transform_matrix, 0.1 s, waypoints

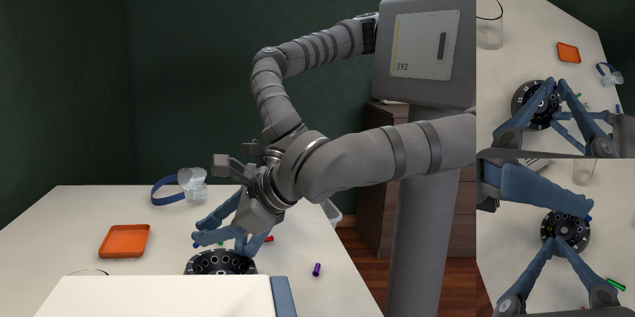R 678 124 822, 58 36 -73, 53 -85 0, 0. L 751 108 864, 36 -70 -61, -62 -67 41, 8. Camera 1002 683 1173, -46 -84 -27, -88 48 0
right matrix: 0.622 0.531 0.576 0.678 0.392 -0.847 0.359 0.124 0.678 0.002 -0.735 0.822; gripper: 0.000
left matrix: 0.699 -0.619 0.359 0.751 -0.234 -0.672 -0.703 0.108 0.676 0.407 -0.614 0.864; gripper: 0.008

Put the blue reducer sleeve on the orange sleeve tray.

right matrix: 0.625 0.538 0.566 0.677 0.395 -0.843 0.365 0.124 0.673 -0.005 -0.739 0.802
left matrix: 0.704 -0.614 0.357 0.770 -0.231 -0.673 -0.703 0.092 0.671 0.413 -0.616 0.866; gripper: 0.007
